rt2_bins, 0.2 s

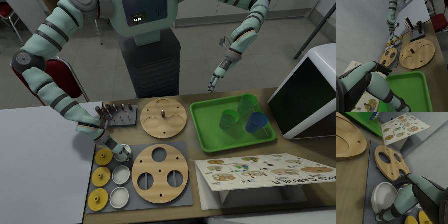R 529 -295 44, 0 0 -100, 83 55 0, 71, tips 13 -2 104, 18 81 105, 3 82 105. L 433 197 204, 0 0 -100, -49 87 0, 81, tips 13 10 103, 18 -89 104, 3 -89 105. Base. Camera 829 -149 756, -51 14 -85, 33 94 -4

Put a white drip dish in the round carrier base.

0 111 148 147 128 128 128 76 128 128 128 128 128 128 128 128 128 128 128 128 128 128 128 0 128 128 128 128 128 128 128 128 128 128 128 128
